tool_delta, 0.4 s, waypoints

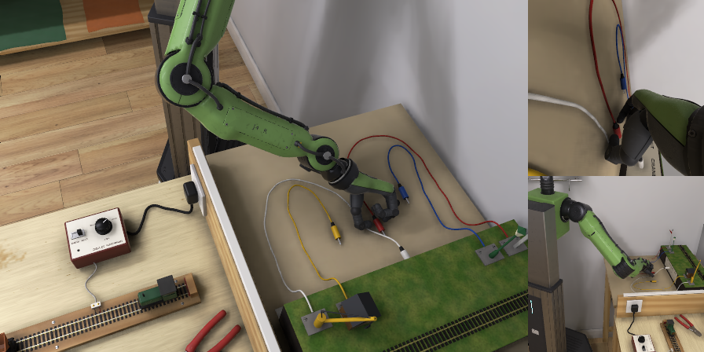R 300 839 441, 29 68 -67, 92 -2 38, 13, tips 18 27 107, 17 67 107, 7 43 74, -10 41 66. Base. Camera 841, 6 83 55, 100 -7 0

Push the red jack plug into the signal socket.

R501500500500500500493t500505500i501493500m500500500r500500500
